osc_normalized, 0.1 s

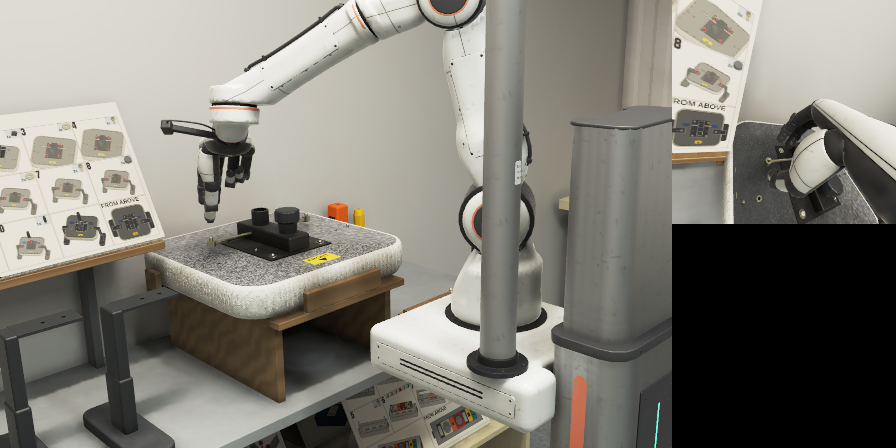R 625 194 365, 25 0 -97, 82 -53 21, 54, tips 21 29 176, 34 104 179, 9 104 178, -14 58 94, -30 56 84. Base. Camera -692 1026 748, 72 -64 -27, -67 -74 -3

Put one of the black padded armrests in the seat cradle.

[-0.056, 0.136, -0.021, -0.026, 0.003, 0.076, 0.20, 0.000, 0.000, 0.000, 0.000, 0.000, 0.000, 0.000, 0.000, 0.000, 0.000, 0.000, 0.000, 0.000, 0.000, 0.000, 0.000, 0.000, 0.000]
